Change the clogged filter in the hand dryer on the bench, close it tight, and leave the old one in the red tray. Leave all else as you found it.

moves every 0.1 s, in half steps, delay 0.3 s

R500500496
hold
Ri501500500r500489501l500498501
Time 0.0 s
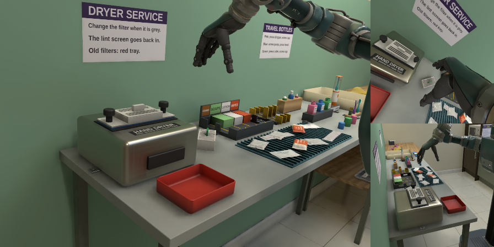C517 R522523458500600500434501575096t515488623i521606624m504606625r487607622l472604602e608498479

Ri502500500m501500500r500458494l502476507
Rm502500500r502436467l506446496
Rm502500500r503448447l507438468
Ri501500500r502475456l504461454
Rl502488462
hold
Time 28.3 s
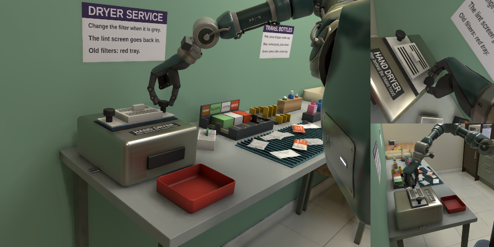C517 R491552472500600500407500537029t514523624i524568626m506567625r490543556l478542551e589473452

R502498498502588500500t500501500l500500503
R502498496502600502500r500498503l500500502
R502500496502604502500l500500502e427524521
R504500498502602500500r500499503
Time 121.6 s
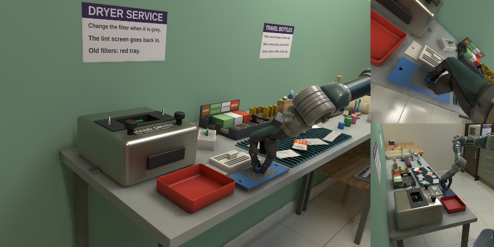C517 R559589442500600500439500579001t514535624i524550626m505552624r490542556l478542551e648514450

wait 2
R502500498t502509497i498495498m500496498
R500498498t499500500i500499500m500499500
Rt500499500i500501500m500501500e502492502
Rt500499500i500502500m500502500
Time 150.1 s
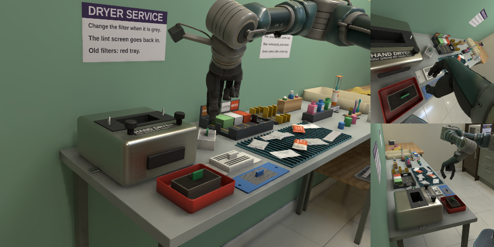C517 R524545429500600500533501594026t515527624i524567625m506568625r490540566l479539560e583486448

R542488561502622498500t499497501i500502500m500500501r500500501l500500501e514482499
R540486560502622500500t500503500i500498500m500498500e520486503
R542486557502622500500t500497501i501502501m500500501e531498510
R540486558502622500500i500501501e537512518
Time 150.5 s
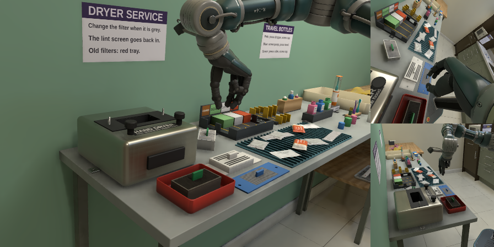C517 R533542443500600500597500526020t515530624i523564625m506566625r490540565l479539559e585480447

R532490558502622500500e542530523
R520496561504624502500e542548527
R506504562504624502500e540560525
R494508563502624500500e533556520
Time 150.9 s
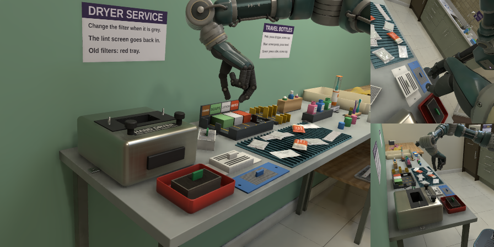C517 R539540454500600499588500453021t515529624i524565626m506565626r490540566l479539560e592481450

R486510561502624500500e531548516
R480512561504622500500
R478514562504622502500
R476512560504622502500
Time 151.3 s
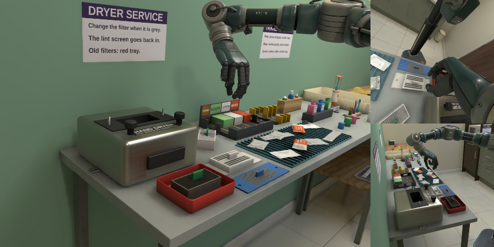C517 R537542469500600499510499401022t515528624i523565626m506565626r490540566l479539560e600492454

R478512562504622502500
R476512562506620502500
R476512560506618502500
R475510554506612502500
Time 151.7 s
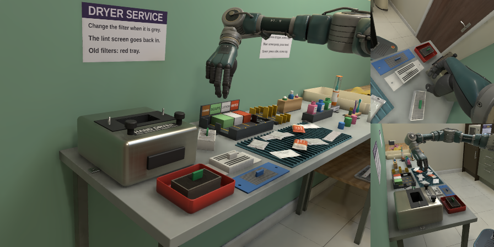C517 R533545482501600499432499427022t515528624i523565626m506565626r490540566l479539560e611498456

R479514545504596502500
R482522535504576504500
R487542523504552502500
R493562512504534502500
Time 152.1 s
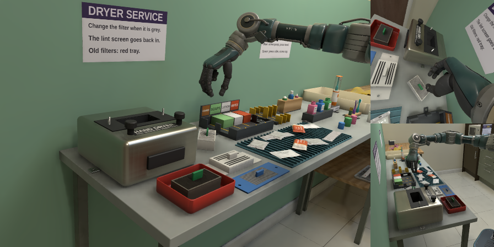C517 R528548494501600498400500491022t515528624i523565626m506565626r490540566l479539560e621503457

R496580502502516500500
R500590498
R502578494
R504558494
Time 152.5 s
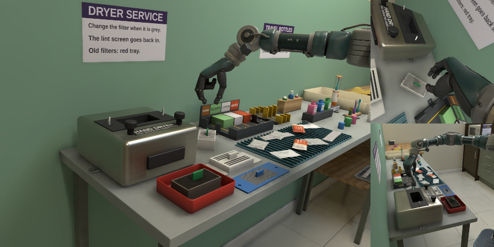C517 R527562497500600499401500513022t515528624i523565626m506565626r490540566l479539560e622505457

R502528494
R502510496
hold
hold
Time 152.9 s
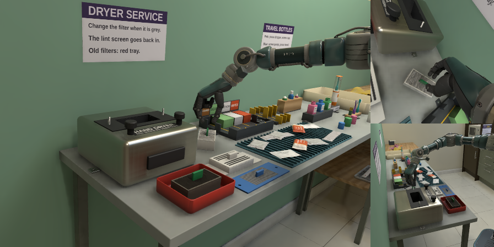C517 R527572497500600500401500513022t515528624i523565626m506565626r490540566l479539560e621506457

hold
hold
hold
R504496496
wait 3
R500514494
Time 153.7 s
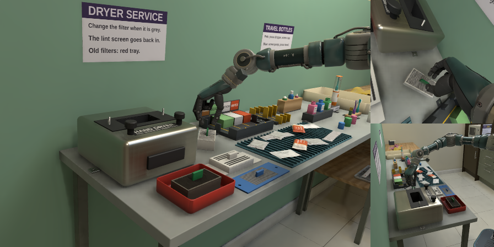C517 R527572497500600500401500513022t515528624i523565626m506565626r490540566l479539560e621506457

R500532494
R500540494500502500500
R502534496
R502520496
hold
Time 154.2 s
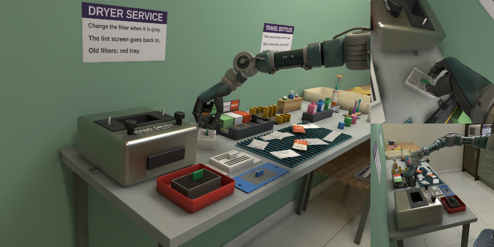C517 R527576497500600500401500513022t515528624i523565626m506565626r490540566l479539560e619506457

hold
Rt500503500i500496500m500497500
Rt500505500i500494500m500494500
Ri500494500
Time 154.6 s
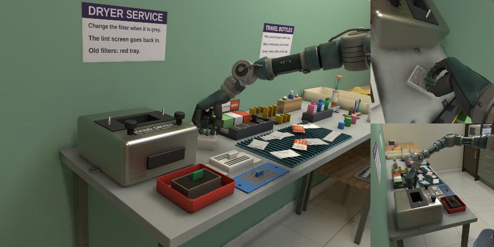C517 R526580497500600500401500514021t515528624i523565626m506565626r490540566l479539560e618506457

Rt500505500i500493500m500494500
Rt500504500i500493500m500494500
Rt500504500i500493499m500494499
Rt499500500i500494499m500494499
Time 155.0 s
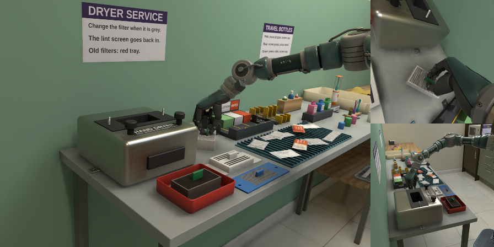C517 R526580497500600500401500514011t515533624i523559626m506559626r490540566l479539560e618506457

Rt500504499m500498499
Rt501511496i499494498m500497498r500500498l500500498
Rt502519493i498492496m500495496r500500497
R502494496t502520493m500493496l501500497
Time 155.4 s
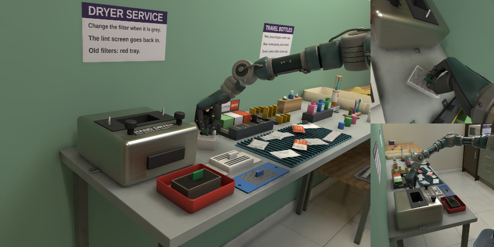C517 R526580497500600500401500514003t515534625i524552626m506553625r490540566l479539560e618506457

R502474496i497490496r500500497
R502448496r500500497l501501498
R500414498l501500498
R502394498r500500497l500500498
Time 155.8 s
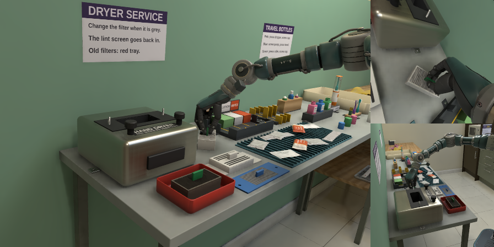C517 R527578497500600500401500514001t515537624i524553626m507553625r490540562l479539556e619506457

R502382498502500500500
R502384496r500501497l500500498
R502392494500494500500
R503406490500484500500r500501498l500501498
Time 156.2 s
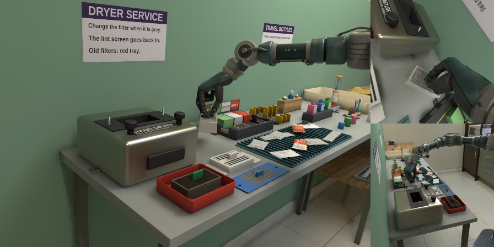C517 R527560497500600500401500513001t515537624i524553626m507553624r490540560l479540554e623506457

R509430479500464498500
R512452467500442498500
R517474455498422498500r499501499l500501499
R521488447498408498500
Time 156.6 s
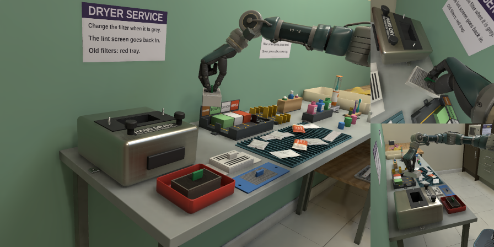C517 R527541495500600500400500501001t515537624i524553626m507553625r490541557l479540552e622504457

R524498438498394498500
R524498434496384498500r500502499
R525498430496378498500e429472495
R525498430496376498500
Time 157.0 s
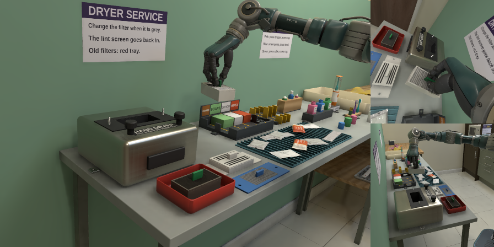C517 R531538485500600501417500444001t515537624i524553626m507553625r490542556l478541551e615501457

R525498430498376498500
R526498434498382498500
R520498445498400498500e457478491
R515500457498420496500e463456486
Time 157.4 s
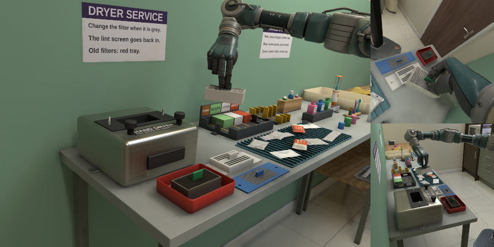C517 R536537470499600501498501400001t515537624i524553626m507553625r490543556l478541551e603496456

R512500463498432496500e469442482
R506498466498428498500e460434477
R490498465498410498500e441428464
R470498470498394498500e423436455
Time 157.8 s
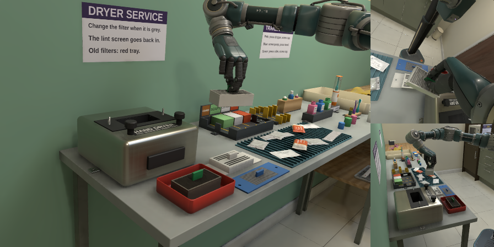C517 R538538462500600500552500415001t515537624i524553626m507553625r490543556l478541551e597489453

R451500479498392498500e415454451
R439502488498398498500e421474455
R431502494498402500500e434496466
R432500496498402500500t503517494e448502473
